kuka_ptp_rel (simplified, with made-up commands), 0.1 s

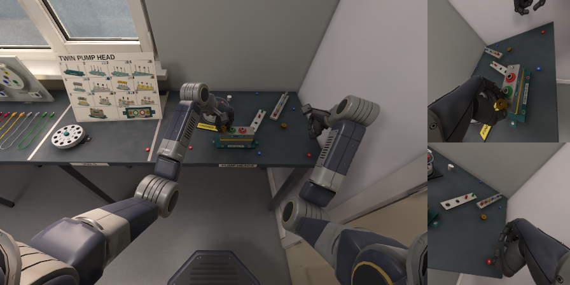R joints 12 35 13 92 -1 -91 -12, 550 -363 128, -1 1 -100, 97 -24 -1, 5, tips 17 32 107, 18 62 108, 6 43 74, -9 40 66, -21 39 59. L joints -18 48 -1 62 19 -79 -28, 604 -39 102, -1 1 -100, -66 75 1, 21, tips 16 -28 125, 24 -64 126, 6 -64 126, -9 -40 60, -21 -40 54. Torso joints 581. Base. Head 0 52. Camera 110 -1 635, 61 0 -79, 0 -100 0

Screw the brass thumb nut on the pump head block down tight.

R: PTP_REL {A1 0.00, A2 0.02, A3 0.00, A4 -0.06, A5 -0.01, A6 0.03, A7 0.00}
R: GRIP(4.7)
L: PTP_REL {A1 -2.54, A2 -0.79, A3 -0.41, A4 1.52, A5 -8.69, A6 -0.04, A7 13.71}
L: GRIP(24.7)
